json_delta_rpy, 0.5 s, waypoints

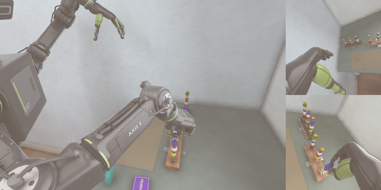R 597 -224 153, -3 17 -99, 99 17 0, 6, tips 15 32 124, 15 61 125, 6 44 70, -10 40 62, -21 39 56. L 425 141 438, 0 0 -100, -100 0 0, 96, tips 15 12 123, 21 -106 124, 4 -106 125, -13 -107 122, -28 -104 102. Base. Camera 393 -632 544, 19 86 -47, 97 -24 -4

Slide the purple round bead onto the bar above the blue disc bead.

{"right": {"position": {"x": 0.3, "y": 0.3, "z": -19.9}, "grip": 0.00, "thumb": {"thumb_x": 2.0, "thumb_y": 5.0, "thumb_z": -1.0}, "index": {"index_x": 0.0, "index_y": -3.0, "index_z": -1.0}, "middle": {"middle_x": 0.0, "middle_y": -1.0, "middle_z": -1.0}, "ring": {"ring_x": -0.1, "ring_y": 0.1, "ring_z": -0.3}, "little": {"little_x": 0.0, "little_y": 1.0, "little_z": -1.0}}, "left": {"position": {"x": -0.3, "y": 0.0, "z": 0.1}, "rotation": {"roll": -0.1, "pitch": 0.0, "yaw": 0.0}}, "base": {"forward": 0.1, "left": -0.1, "turn_left": 0.0}}
